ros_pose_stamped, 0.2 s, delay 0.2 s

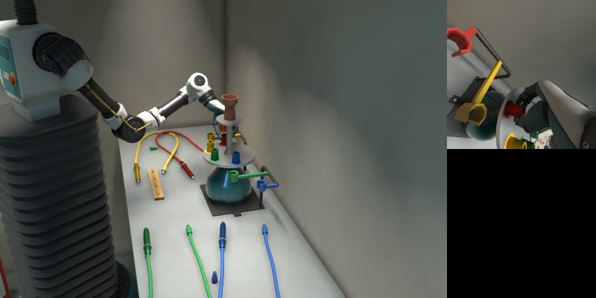R 485 -420 223, -37 -39 -84, 74 -68 -1, 17, tips 14 30 124, 24 63 125, 6 62 125, -10 40 59, -21 40 53. Base. Camera -596 -1495 922, 63 63 -44, 71 -70 1
pose: {position: {x: 0.4847, y: -0.4198, z: 0.2226}, orientation: {x: 0.878, y: 0.388, z: -0.257, w: 0.110}}
gripper: {position: 0.0173}
thumb: {thumb_x: 0.0135, thumb_y: 0.0299, thumb_z: 0.1242}
index: {index_x: 0.0235, index_y: 0.0626, index_z: 0.1254}
middle: {middle_x: 0.0058, middle_y: 0.0618, middle_z: 0.1246}
ring: {ring_x: -0.0096, ring_y: 0.0405, ring_z: 0.0588}
little: {little_x: -0.0211, little_y: 0.0398, little_z: 0.0533}
base: {forward: 0.0000, left: 0.0000, turn_left: 0.000}

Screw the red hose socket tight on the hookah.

pose: {position: {x: 0.4865, y: -0.4231, z: 0.2216}, orientation: {x: 0.956, y: 0.066, z: -0.285, w: 0.019}}
gripper: {position: 0.0024}
thumb: {thumb_x: 0.0165, thumb_y: 0.0515, thumb_z: 0.1171}
index: {index_x: 0.0224, index_y: 0.0532, index_z: 0.1223}
middle: {middle_x: 0.0058, middle_y: 0.0526, middle_z: 0.1216}
ring: {ring_x: -0.0105, ring_y: 0.0419, ring_z: 0.0559}
little: {little_x: -0.0211, little_y: 0.0408, little_z: 0.0516}
base: {forward: 0.0002, left: 0.0001, turn_left: 0.000}
